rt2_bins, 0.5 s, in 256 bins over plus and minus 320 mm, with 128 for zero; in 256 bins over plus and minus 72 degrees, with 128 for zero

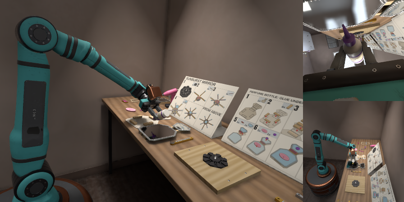R 622 -157 97, 1 -90 -43, 100 1 0, 39. Base. Camera 68 -783 408, 60 76 -27, 79 -61 6

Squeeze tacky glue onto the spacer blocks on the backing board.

0 125 120 127 128 128 128 188 128 128 128
